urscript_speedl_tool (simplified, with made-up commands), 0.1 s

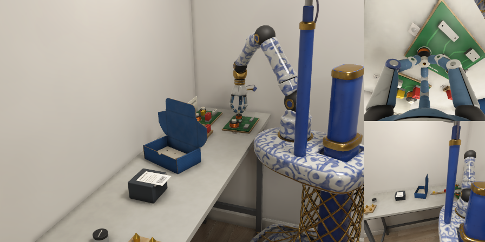R 275 779 2067, -3 100 -5, -31 -6 -95, 19, tips 0 -17 146, 14 9 146, -16 10 146. Base. Camera 1691, -2 37 93, 100 6 0

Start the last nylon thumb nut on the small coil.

speedl(in_tool([0.006, 0.004, 0.028, 0.00, 0.00, 0.00]), a=5)
rq_move(248)
set_thumb([0.000, 0.000, 0.000])
set_index([0.000, 0.000, 0.000])
set_middle([0.000, 0.000, 0.000])
set_base([0.000, 0.000, 0.00])
